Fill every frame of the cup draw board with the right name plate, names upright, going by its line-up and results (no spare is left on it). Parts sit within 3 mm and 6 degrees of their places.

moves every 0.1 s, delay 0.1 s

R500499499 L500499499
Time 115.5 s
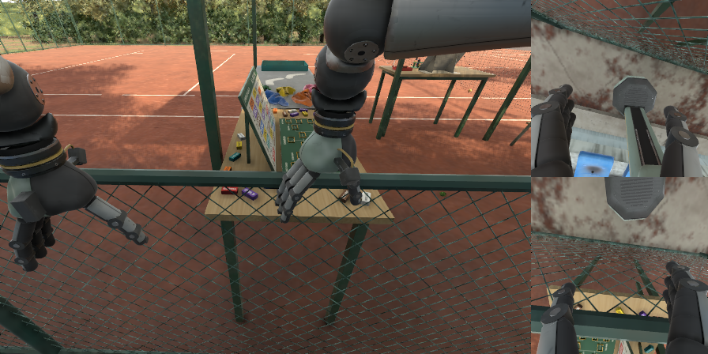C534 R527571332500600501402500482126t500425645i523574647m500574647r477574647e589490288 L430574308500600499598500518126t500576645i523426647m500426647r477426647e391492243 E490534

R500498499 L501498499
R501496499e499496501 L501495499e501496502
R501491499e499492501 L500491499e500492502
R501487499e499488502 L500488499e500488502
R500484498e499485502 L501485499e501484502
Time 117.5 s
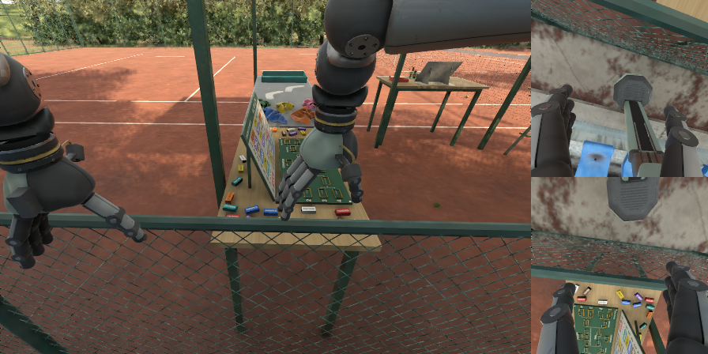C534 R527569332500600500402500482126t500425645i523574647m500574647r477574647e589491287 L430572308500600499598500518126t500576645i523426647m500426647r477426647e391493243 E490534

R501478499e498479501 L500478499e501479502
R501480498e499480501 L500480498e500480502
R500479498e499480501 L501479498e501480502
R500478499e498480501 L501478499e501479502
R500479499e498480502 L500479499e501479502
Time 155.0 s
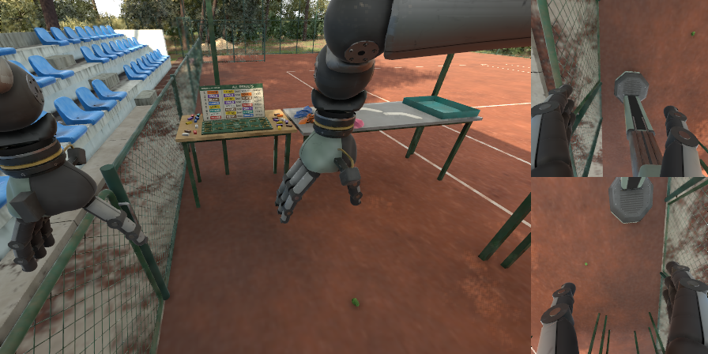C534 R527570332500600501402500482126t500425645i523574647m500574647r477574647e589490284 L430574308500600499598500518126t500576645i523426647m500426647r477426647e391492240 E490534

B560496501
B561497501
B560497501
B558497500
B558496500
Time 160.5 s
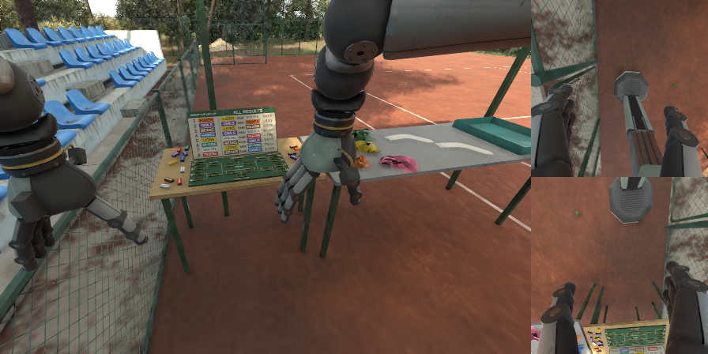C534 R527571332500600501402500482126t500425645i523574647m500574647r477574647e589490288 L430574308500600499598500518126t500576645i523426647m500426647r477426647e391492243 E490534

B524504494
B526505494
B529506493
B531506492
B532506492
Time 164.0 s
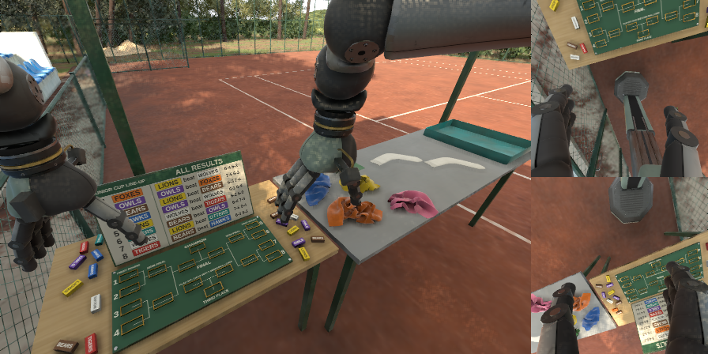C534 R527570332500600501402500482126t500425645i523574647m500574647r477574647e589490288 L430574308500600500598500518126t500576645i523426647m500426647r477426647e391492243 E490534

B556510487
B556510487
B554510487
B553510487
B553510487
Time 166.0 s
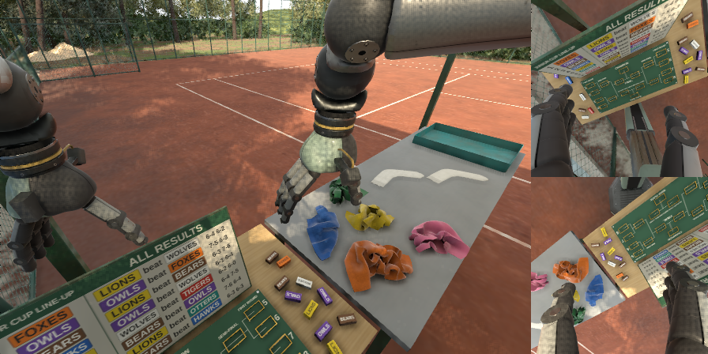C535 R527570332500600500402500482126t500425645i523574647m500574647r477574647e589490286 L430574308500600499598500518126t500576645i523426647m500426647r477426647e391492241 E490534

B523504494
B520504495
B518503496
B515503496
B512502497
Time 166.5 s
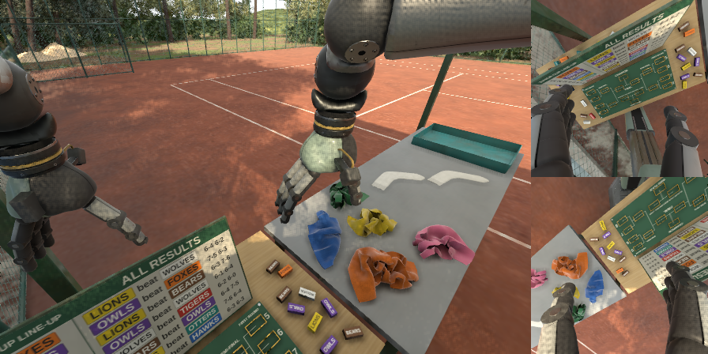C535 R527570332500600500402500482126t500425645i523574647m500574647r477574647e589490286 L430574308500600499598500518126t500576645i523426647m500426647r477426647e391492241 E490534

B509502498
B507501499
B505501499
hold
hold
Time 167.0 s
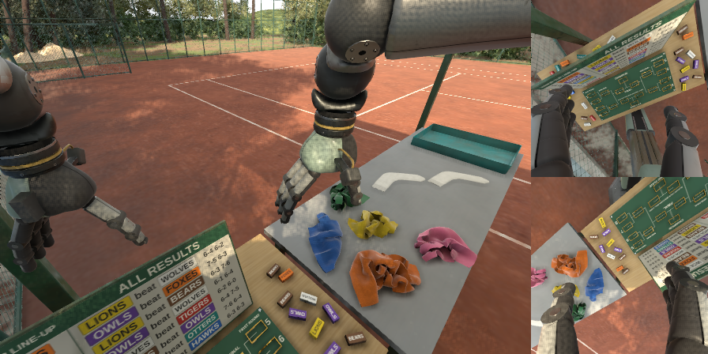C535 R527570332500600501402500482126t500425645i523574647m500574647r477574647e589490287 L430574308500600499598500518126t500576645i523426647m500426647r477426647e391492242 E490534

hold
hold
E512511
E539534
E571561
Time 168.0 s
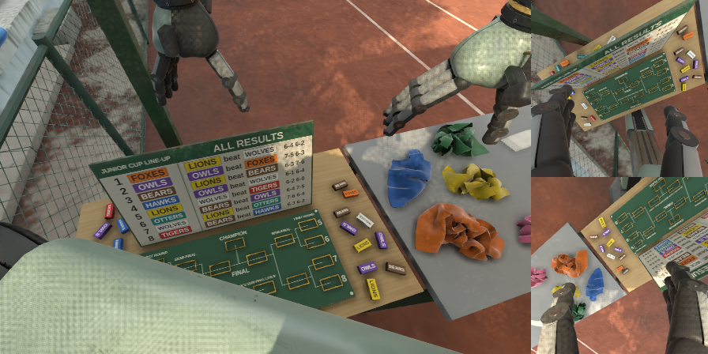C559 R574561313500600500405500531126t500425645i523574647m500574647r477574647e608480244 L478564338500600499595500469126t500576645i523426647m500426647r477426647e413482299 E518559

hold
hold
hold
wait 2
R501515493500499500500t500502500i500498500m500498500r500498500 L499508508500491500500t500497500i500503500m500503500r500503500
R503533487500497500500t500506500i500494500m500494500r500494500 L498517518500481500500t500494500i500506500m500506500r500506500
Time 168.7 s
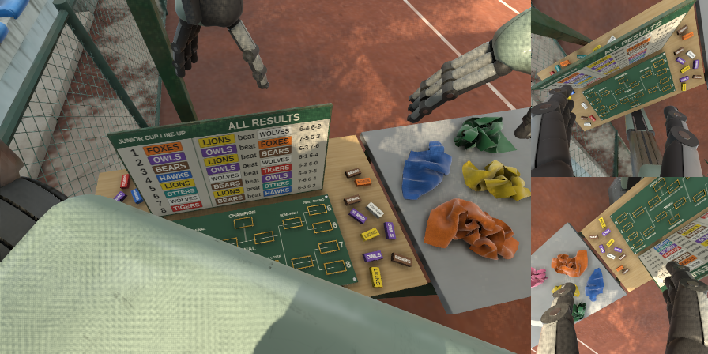C561 R577561311500600500406500534126t500425645i523574647m500574647r477574647e608480241 L481564339500600499594500466126t500576645i523426647m500426647r477426647e415482302 E520560

R505549482500496500500t500509500i500491500m500491500r500491500 L497527527500473500500t500491500i500509500m500509500r500509500
R506559479500496500500t500510500i500490500m500490500r500490500 L497532532501467500500t500490500i500510500m500510500r500510500
R506562477500495501500t500510500i500490500m500490500r500490500e529534507 L496534532501465500500t500490500i500511500m500511500r500511500
R506561477500495501500t500508500i500489500m500489500r500489500 L495533531501465500500t500492500i500511500m500511500r500511500
R505562475500495500500t500507499i500489499m500489499r500489499e526541510 L494534531501464500500t500493500i500511500m500511500r500511500e510520522
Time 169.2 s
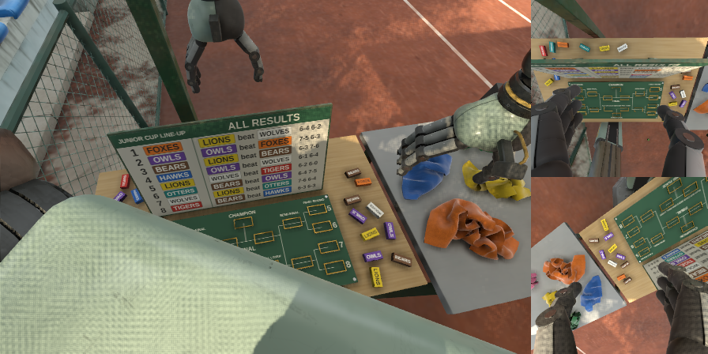C561 R580591301500600500403500526106t500437646i523560647m500560647r477560647e624497244 L479581355500600499597500524105t500563645i523440647m500440647r477440647e418493316 E520560

R505560476501495500500t500506499i500489499m500489499r500489499e524544511 L494534531501465500500t500494500i500511500m500511500r500511500e511520521
R505560477501495500500t500506500i500489500m500489500r500489500e523549509 L495534533501466500500t500494500i500511500m500511500r500511500e510528524
R505562477500495500500t500507499i500489500m500489500r500489500e521553508 L495536534501465500500t500493500i500511500m500511500r500511500e509535526
R506561478500496500500t500508499i500489500m500489500r500489500e517552505 L496537533500466500500t500492499i500511500m500511500r500511500e511533523
R506561478500496500500t500509500i500488500m500488500r500488500e516554501 L496538533500466499500t500491499i500512500m500512500r500512500e515529521
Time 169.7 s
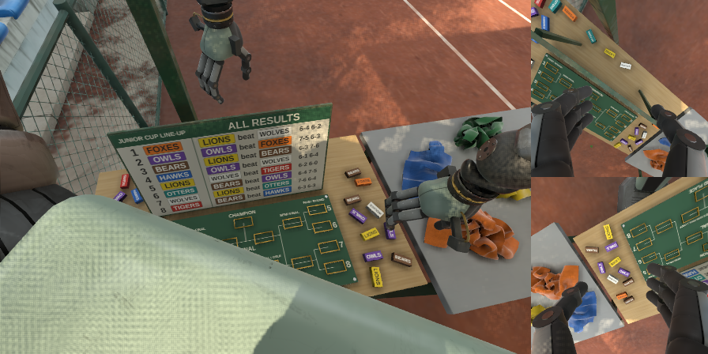C561 R583622290500600500402500518084t500444645i523546647m500546647r477546647e634518248 L476598372500600500566501575084t500556646i523454647m500454647r477454647e421504326 E520560

R505561478501495500500t500510500i500488500m500488500r500488500e514559495 L496539529499467499500t500490500i500512500m500512500r500512500
R505562477501495500500t500510500i500488500m500488500r500488500e510557492 L495543523498467500500t500490500i500512500m500512500r500512500
R505561478501495500500t500510500i500494500m500494500r500494500e506551489 L495546516498467501500t500490500i500505500m500505500r500505500e512542517
R505560480501495500500t500510500i500495500m500495500r500495500e503544490 L493550510497469501500t500490500i500506500m500506500r500505500e508545515
R504554482500496500500t500511500i500496500m500496500r500496500e501540488 L489556501496473500500t500489500r500504500e503542510
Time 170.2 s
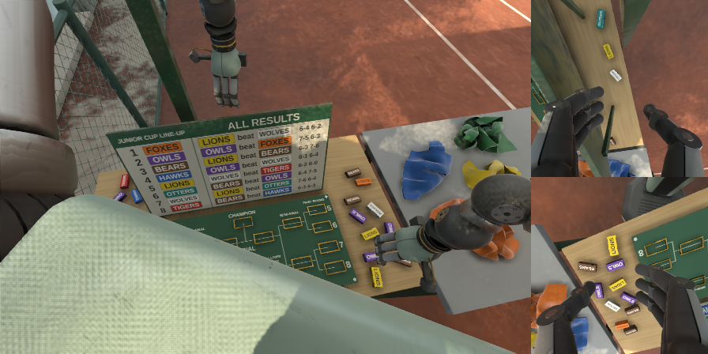C561 R586660277500600500400500508054t500458645i523530647m500530647r477530647e640552244 L474624387500600495502505600054t500542645i523470647m500470647r477470647e428527337 E520560

R503546484500497500500t500512500e500533489 L486559493496478500500t500489500
R502536487501498500500t500503500i500498500m500498500r500498500e499522493 L483560485497484500500t500497499i500503499m500503499r500503499
R502527490501498500500t500513497i500492498m500492498r500492498 L481559479498489500500t500487497i500508498m500508498r500508498
R501517494t500502500i500499500m500499500r500499500 L480556477499493500500t500498500i500501500m500501500r500501500e486536499
R500511496500499500500t500504500 L479554478500496500500t500496500r500499500e486537497
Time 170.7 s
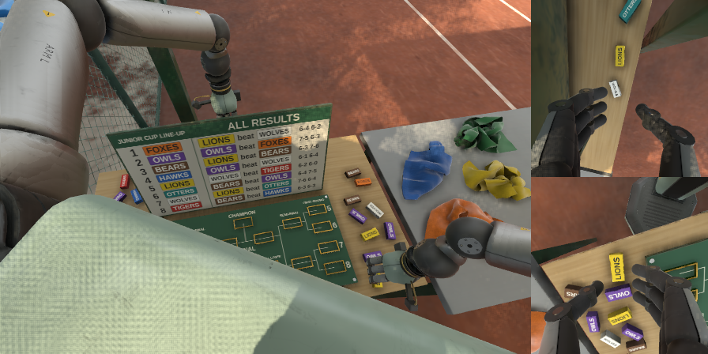C561 R588680271500600500400500503040t500468645i523525646m500525646r477525646e640563240 L466654382502599489470511595040t500532645i523475646m500475646r477475646e425543339 E520560

R500506498t500508499i500498500m500498500r500498500 L478549481t500493499i500501500m500501500r500501500
R499502499t500501501i500502501m500502501r500502501 L480540487t500498500i500498500m500498500r500498500
R500500499 L483531491501500500500
L485523494t500502501
L488515497501501500500
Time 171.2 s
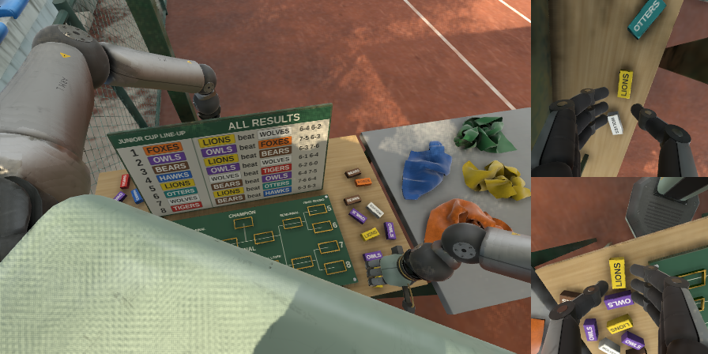C561 R589684270500600500400500502034t500474645i523525647m500525647r477525647e640565240 L456680374502599489467511594034t500526644i523475646m500475646r477475646e418560336 E520560

Rt500499500i500501500m500501500r500501500 L493509499501501500500
L496504499
hold
hold
L500499499
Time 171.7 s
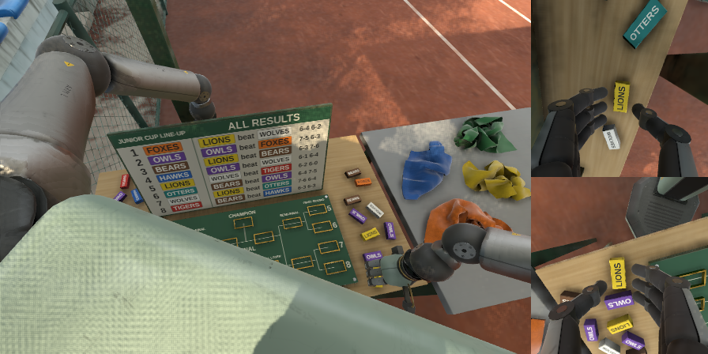C561 R589684270500600500400500502036t500472645i523526647m500526647r477526647e640565240 L452684374502599490467510594036t500528645i523474646m500474646r477474646e418561335 E520560

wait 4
L500499498
R499499498 L500498498
L499498498
hold
hold
hold
L500509500
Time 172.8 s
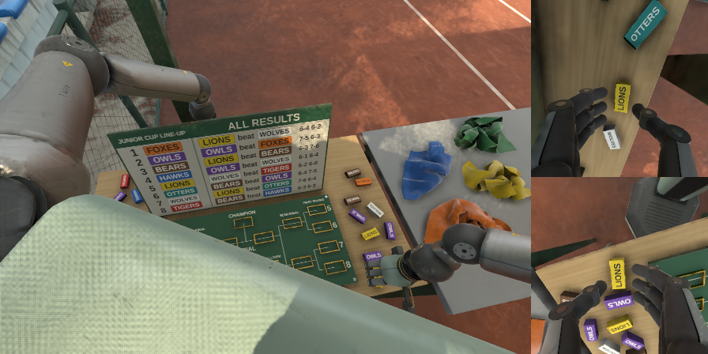C561 R589683270500600500400500502036t500472645i523526647m500526647r477526647e640565240 L452684373502599490467510594036t500528645i523474646m500474646r477474646e417561335 E520560

L500519500
L500521500
L500516500t500498500i500501500m500501500r500501500
L500511499t500495500i500505500m500505500r500504500
L499506498i500508500m500508500r500508500
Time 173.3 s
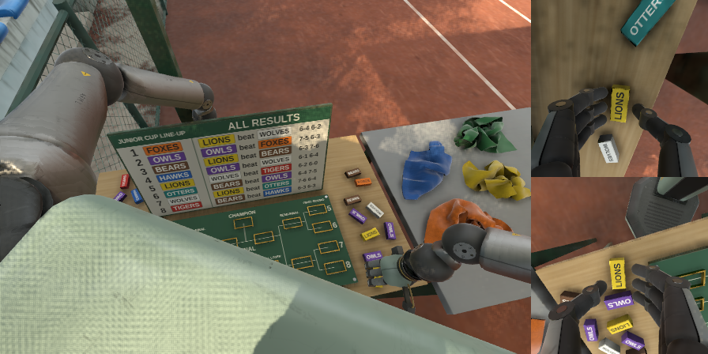C561 R589683270500600500400500502036t500472645i523526647m500526647r477526647e640565240 L453692374502599490467510594035t500527645i523474646m500474646r477474646e421567335 E520560

Lt500495500i500504500m500504500r500504500
Lt500495500i500504500m500504500r500504500
L500500499t500495500i500504500m500504500r500504500
Lt500495499i500502500m500502500r500502500
Lt500483493i500509497m500509497r500508497
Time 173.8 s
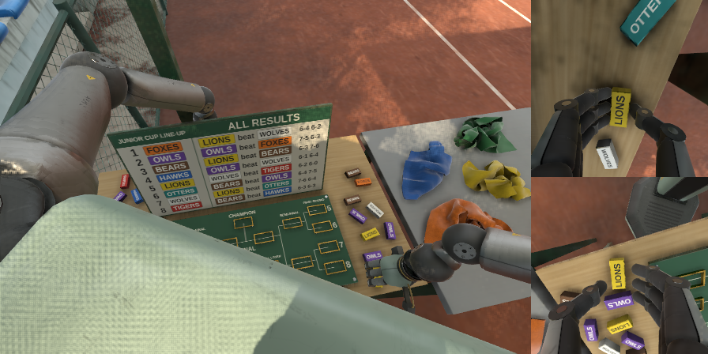C561 R589683270500600500400500502036t500472645i523526647m500526647r477526647e640565241 L452694374502599490467510594023t500522645i523481647m500481647r477481647e422568336 E520560

L500500499500501500500t500472486i500514494m500515494r500514494
Lt500472485i500515494r500515494
Lt500473487i500515495m500515495r500515495
Lt500473487
Li500516495m500516495
L500496499i500516494m500516494
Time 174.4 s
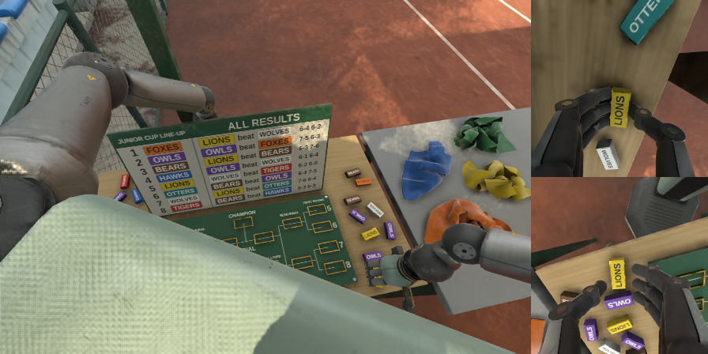C561 R589683270500600500400500502036t500472645i523526647m500526647r477526647e640565240 L452694374502599490468510594020t500519644i523482646m500482646r477482646e422568336 E520560

L499484499
L501472500
L509466503t500474488
L518466507i500515495m500515495
L526457514e516478508
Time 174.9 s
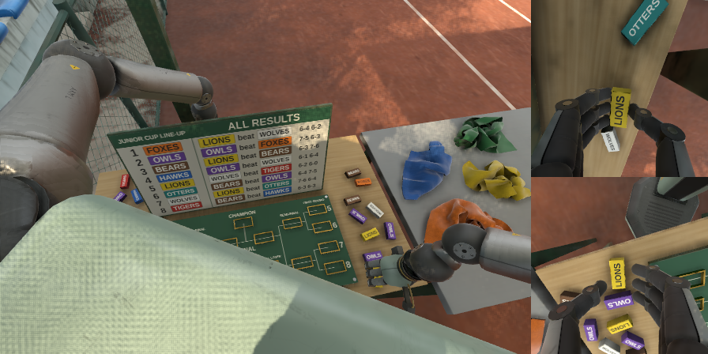C561 R589683270500600500400500502036t500472645i523526647m500526647r477526647e640565240 L455682375502600490468510594020t500519644i523482646m500482646r477482646e420560336 E520560

L529448518e521471509
L527441521501500500500e519470509
L523441519
L520439515500504500500
L518437511500509500500t500475488r500514495
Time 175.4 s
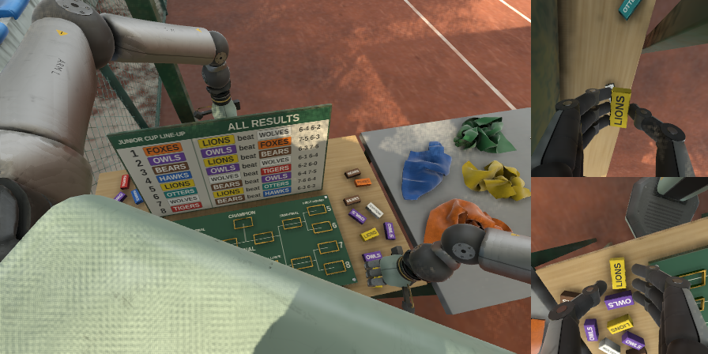C561 R588684270500600500400500502036t500472645i523526647m500526647r477526647e640565240 L469654385502600491469509595020t500519644i523482646m500482646r477482646e427544339 E520560

L516437504500514499500
L516438498500518498500
L515439492500523498500e510463495
L514444485500526498500e507462492
L514451476501530498500e502461489
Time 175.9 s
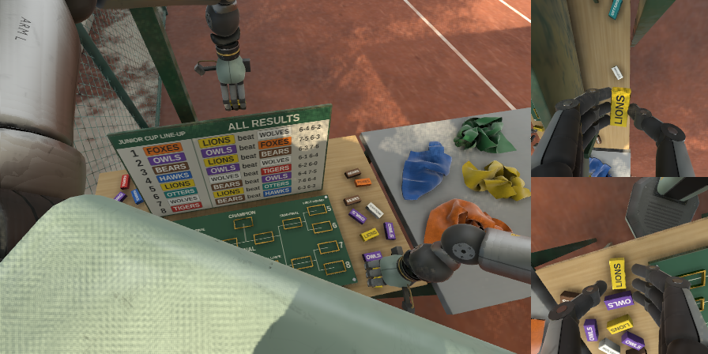C561 R589684270500600500400500502036t500472645i523526647m500526647r477526647e640565240 L477623387502600491497509600020t500519644i523482646m500482646r477482646e430528338 E520560

L513459468502533498500t500476489e496465487
L511469462503535498500e491473487
L510478457503536498500e488480488
L510488455503536499500e488485490
L510498455503535499500e491491493
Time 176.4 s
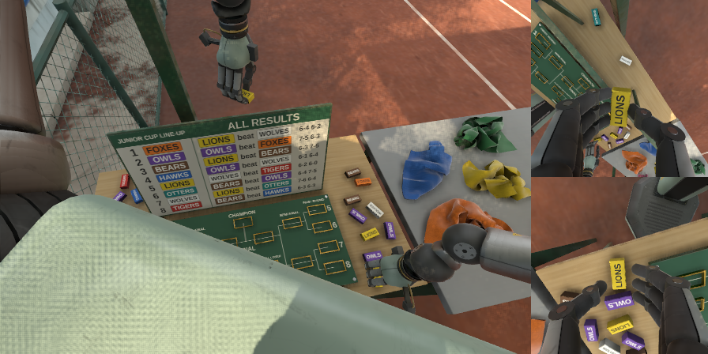C561 R589683270500600500400500502036t500472645i523526647m500526647r477526647e640565241 L485601367501600496563503578020t500519644i523482646m500482646r477482646e424509330 E520560

L509510455503535499500e495497497
L509519455503536500500e499503501
L508528458503535501500e504511507
L507535462503533501500e509514510
L507542462502533501500e516516512
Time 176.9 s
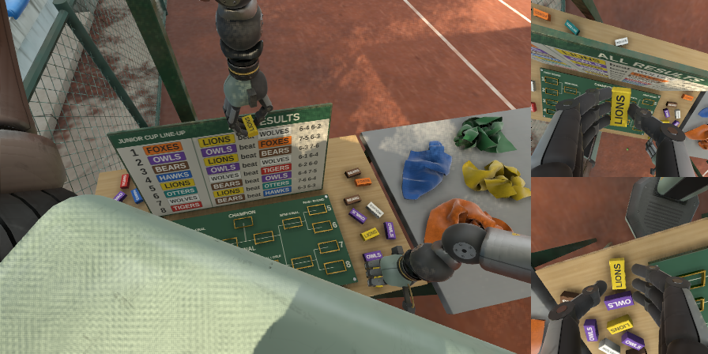C561 R589683270500600500400500502036t500472645i523526647m500526647r477526647e640565241 L491611344500600502597500522020t500519644i523482646m500482646r477482646e424511331 E520560

L507546464502532501500e523517513
L506548466502530501500
L505549468502529501500
L505550469502529502500
L504550469502530502500e532539513
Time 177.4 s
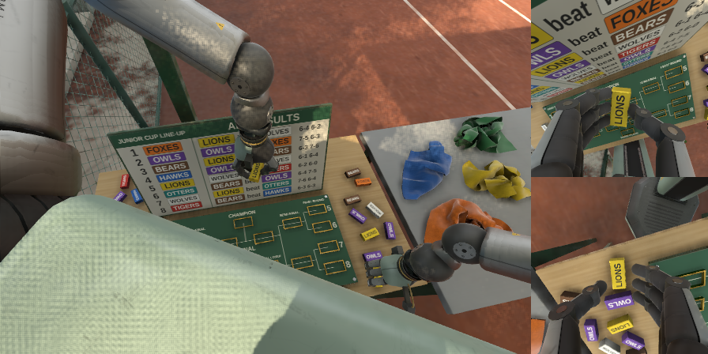C561 R589683270500600500400500502036t500472645i523526647m500526647r477526647e640565241 L494637326499600506593503464020t500519644i523482646m500482646r477482646e439524339 E520560

L504549469502530502500e530547510
L504549469502530502500e526553507
L503550469501531503500e525556504
L503547472501530503500e520554499
L502544474501528502500e516548496
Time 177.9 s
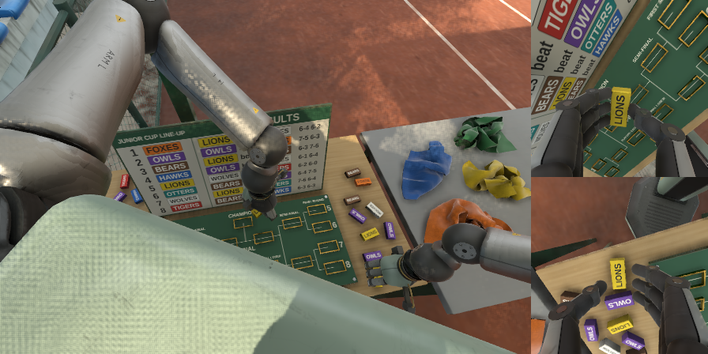C561 R588683270500600500400500502036t500472645i523526647m500526647r477526647e640565241 L497662311499600509563508422020t500519644i523482646m500482646r477482646e452546342 E520560

L501536478500524502500e508542494
L501527483500519501500e505531494
L500521487500515501500e506521495
L500513491500510501500
L499508495500505500500
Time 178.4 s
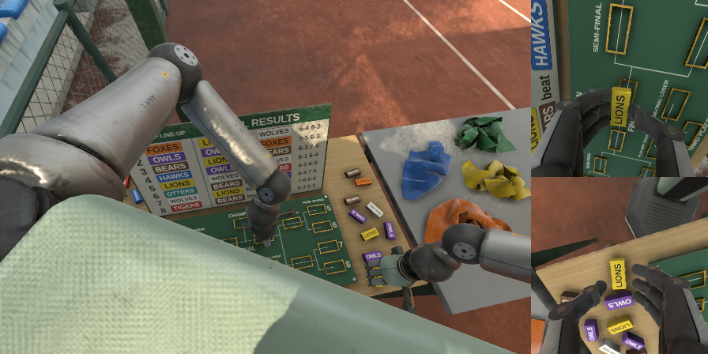C561 R589684270500600500400500502036t500472645i523526647m500526647r477526647e640565241 L499681300499600510523510403020t500519644i523482646m500482646r477482646e459568339 E520560

L499504497500503500500
L499502498t500477490i500515494m500515494
L499500499
hold
hold
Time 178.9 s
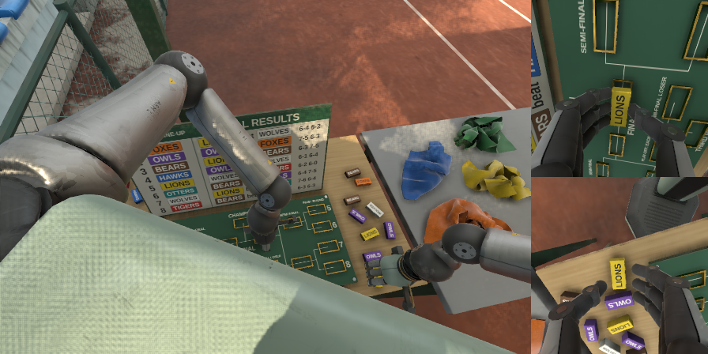C561 R588683270500600500400500502036t500472645i523526647m500526647r477526647e640565241 L499683299499600510519510402020t500520644i523482646m500482646r477482646e460569338 E520560

hold
hold
L498499500
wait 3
R499508500 L500506499
R500516501 L500512499
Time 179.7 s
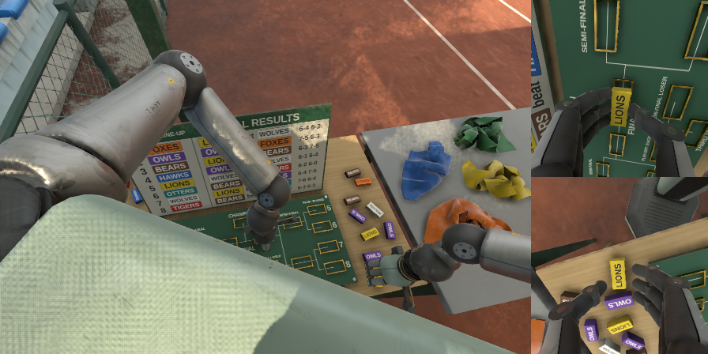C561 R588685270500600500400500502036t500472645i523526647m500526647r477526647e639566241 L499684299499600510519510402020t500520644i523482646m500482646r477482646e460569338 E520560

R500517501e496513502 L499512499
R499515500t500502500i500498500m500498500r500498500e497515496 L499510500t500482493i500511496m500511496r500510497
R499511498t500505500i500494500m500494500r500494500 L499507499t500494498i500504499m500504499r500504499
R499506498 L499505499t500501500i500499500m500499500r500499500
R499503500t500505500i500494500m500494500r500494500
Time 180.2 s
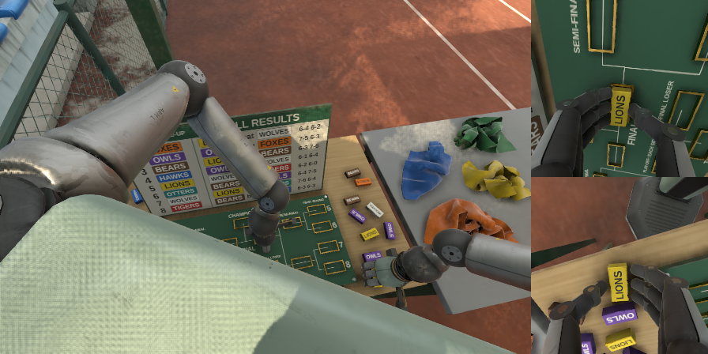C561 R589693270500600500400500502029t500475645i523522647m500522647r477522647e638572241 L499690299499600510519510402022t500521644i523482647m500481647r477481646e460573337 E520560

Rt500505500i500494500m500494500r500494500 Li500499500m500499500r500499500
R499499500t500505500 Lt500500499i500499500m500499500r500499500
Rt500506498i500497499m500497499r500497499 Lt500502500i500497500m500497500r500497500
Rt500518492i500491496m500491496r500491496 Lt500506500i500493500m500494500r500494500
R499497499t500527487i500487494m500487494r500487494 L499497499t500507500i500494500r500495500
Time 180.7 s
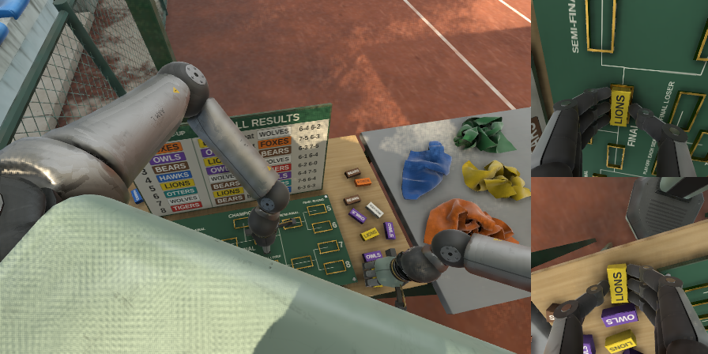C561 R589693270500600500400500502023t500478645i523518647m500518647r477518647e638572241 L499690299499600510519510402026t500523644i523479647m500479647r477479646e460573337 E520560

R499484499t500523489i500488495m500488495r500488495 L499485499t500505501i500496500
R497472501500499500500t500523490i500487496m500487496r500487496 L496473500500499500500t500499501i500502500m500501500r500501500
R488472507500490500500t500524489 L484474501499495499500t500495499i500504499m500504499r500503499e477485507
R476477514500479500500i500486495m500486495r500486495 L469481501497490498500t500499500i500502500m500502500r500501500e450494506
R462483524500470500500 L452487502496484498500t500498500i500501500e431497502
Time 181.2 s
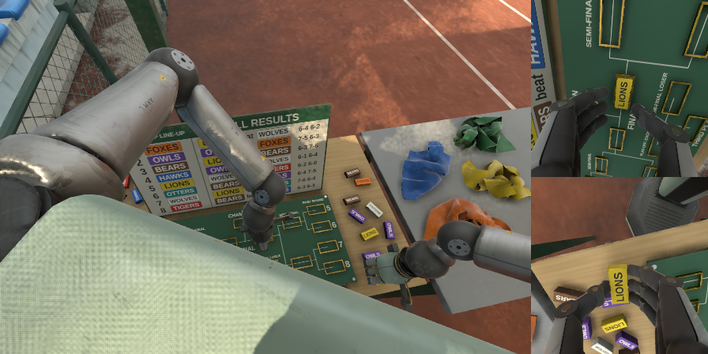C561 R583682274500600500401500486020t500480644i523518647m500518647r477518647e637567245 L492679299500600508527508404030t500525644i523477646m500477646r477477646e448568340 E520560

R452489531500464500500 L441490502496479498500t500491498i500504499m500504499r500504500e423492496
R447494534500460500500t500523490 L437492500497477498500t500499500i500501500m500501500r500500501
R448498534500460499500e458503561 L438495497497476499500m500500501r500501500
R448500533500460500500e453501557 L438496494498475500500m500498500
R450499532501461500500e451500549 L439496495499476500500i500499500m500499500
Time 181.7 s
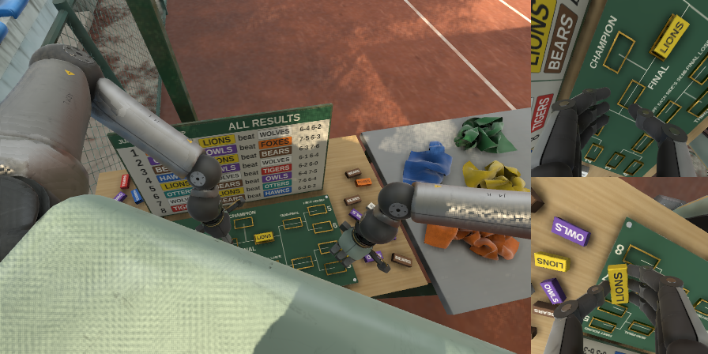C561 R557679291500600499435500424020t500480644i523518646m500518646r477518646e618569275 L461676298500600502565501424028t500523644i523478646m500477647r477478646e406562329 E520560

R450499532501461500500e451500542 L439496495500478500500
R452499531500462501500e450498536 L440496496500479500500i500499500
R459501526500468501500e457497527 L443496496501482500500
R466503523501473501500 L445496496502483500500
R474505517501478500500 L445496499502484500500e461486420
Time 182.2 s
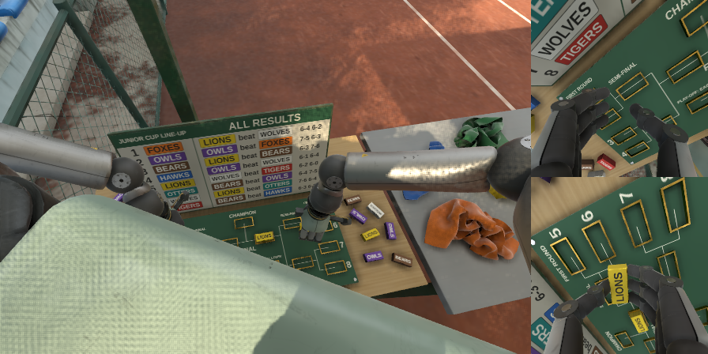C561 R535680306500600499490499401020t500480644i523518646m500518646r477518646e598568291 L432674296500600503587501450029t500524644i523477646m500477646r477478646e374555300 E520560

R479507514501481500500 L440495503501484500500e474478430
R486506510501487501500 L437495508500485501500e486475450
R490504507500491501500 L437496514500485500500e493480461
R495503504500495500500 L441497520500486500500e497487476
R498502501500498500500 L442498524499486500500e499494488
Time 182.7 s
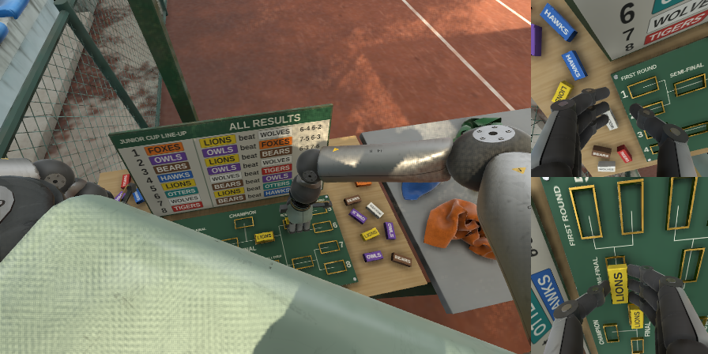C561 R525683313500600500518500402020t500480644i523518646m500518646r477518646e585569296 L399672301500600503597501478029t500524644i523477646m500477646r477478646e362545266 E520560

R499499500501499500500 L449499531498487499500e500503503
L454500541498489500500e501508515
L464502549499492500500
L476505555499495500500
L487508559
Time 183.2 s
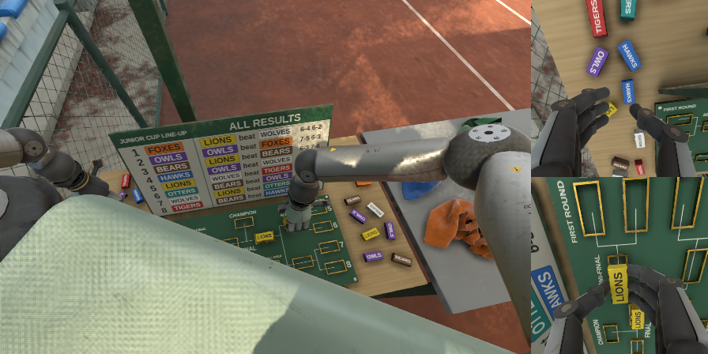C561 R525683313500600500519500402020t500480644i523518646m500518646r477518646e584569297 L373674326501600500600499498029t500524644i523477646m500477646r477478646e364548275 E520560

L497511562500499501500
L504514555
L509514547
L510512535
L510509526
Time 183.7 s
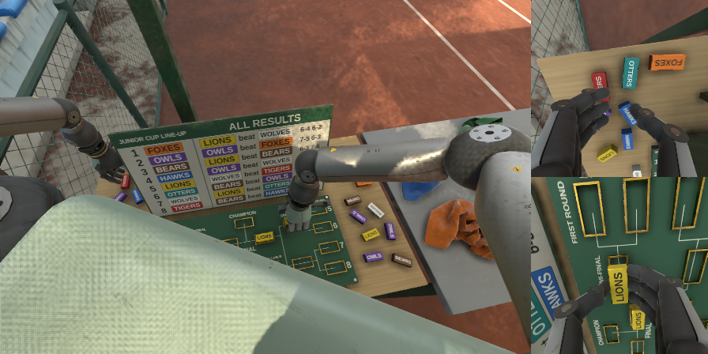C561 R525683313500600500519500402020t500480644i523518646m500518646r477518646e584569296 L373681352501600499600499499029t500524644i523477646m500477646r477478646e372555296 E520560

L507506517
L505504511501501501500
L503502506
hold
L501499500
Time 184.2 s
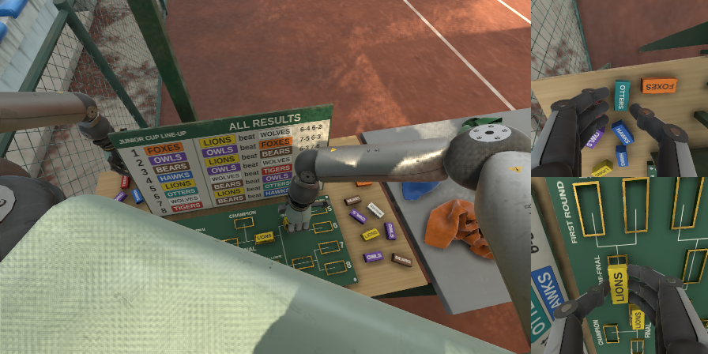C561 R525683313500600500519500402020t500480644i523518646m500518646r477518646e583569296 L376684360500600500600500498029t500524644i523477646m500477646r477478646e378560305 E520560

hold
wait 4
R501499498 L502498497
hold
hold
R502501499 L501500499
